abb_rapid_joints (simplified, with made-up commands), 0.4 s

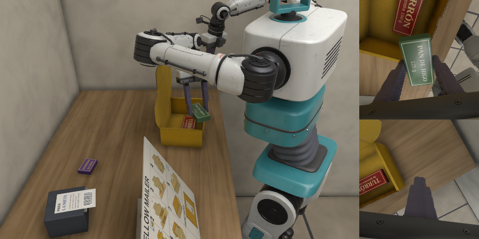R joints 110 56 -115 111 -88 67 -119, 477 -244 187, 18 10 -98, -12 -99 -12, 0. L joints 96 7 -106 92 106 -85 47, 358 11 141, -21 14 -97, -57 -82 0, 53. Torso joints 399. Base. Camera -228 943 804, 49 -68 -54, -82 -57 -3
T_ROB_R: MoveAbsJ [109.6,55.8,-115.0,110.7,-88.0,67.3,-119.4], v10, fine, tool0;
T_ROB_R: g_MoveTo 0.0;
T_ROB_L: MoveAbsJ [95.5,6.9,-105.8,91.8,106.4,-84.7,46.8], v10, fine, tool0;
T_ROB_L: g_MoveTo 52.9;
Set_torso [398.9];
Set_base [0.0,0.0,0.0];

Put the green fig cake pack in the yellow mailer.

T_ROB_R: MoveAbsJ [109.6,55.8,-115.0,110.7,-87.9,67.2,-119.4], v10, fine, tool0;
T_ROB_L: MoveAbsJ [88.4,-8.0,-107.9,65.2,99.0,-87.2,10.8], v300, fine, tool0;
T_ROB_L: g_MoveTo 50.1;
